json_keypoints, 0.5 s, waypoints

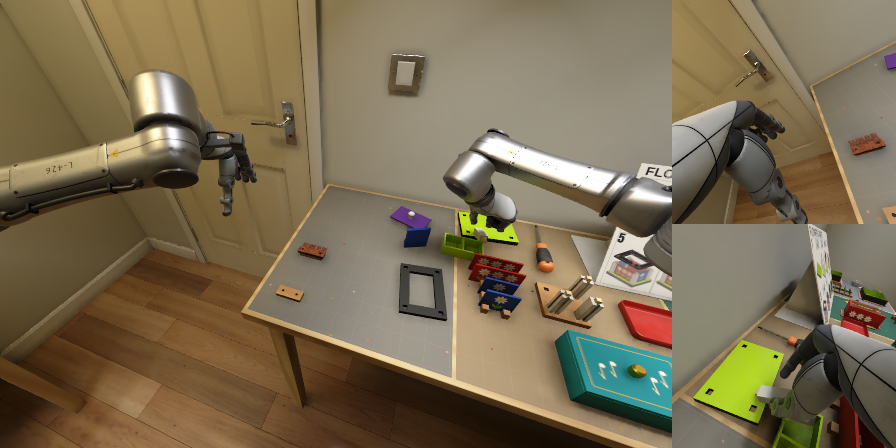R 728 -359 85, 38 -7 -92, -17 -98 0, 17, tips 15 27 134, 16 74 135, 7 48 80, -11 43 72. L 604 241 238, 0 0 -100, -100 0 0, 104, tips 9 10 133, 25 -112 135, 7 -113 135, -11 -113 131. Camera 140 6 566, 75 5 -66, 7 -100 0
{"right": {"points": [682.6, -350.9, 195.4, 731.3, -341.2, 84.5, 724.8, -377.8, 84.7], "thumb": [14.8, 27.4, 133.9], "index": [16.5, 73.9, 135.2], "middle": [7.1, 47.5, 79.8], "ring": [-10.7, 43.4, 71.5]}, "left": {"points": [604.0, 241.1, 358.3, 541.9, 241.2, 238.4, 665.6, 241.1, 238.1], "thumb": [8.8, 9.9, 133.1], "index": [24.9, -112.5, 134.8], "middle": [6.5, -112.5, 135.3], "ring": [-11.4, -113.2, 131.3]}}

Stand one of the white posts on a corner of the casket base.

{"right": {"points": [650.3, -351.0, 180.7, 716.5, -345.7, 79.1, 709.7, -382.0, 79.5], "thumb": [14.7, 27.6, 134.0], "index": [16.0, 73.4, 135.2], "ring": [-11.2, 43.4, 71.4]}, "left": {"points": [603.8, 240.9, 358.4, 541.8, 241.1, 238.5, 665.5, 241.1, 238.3]}}
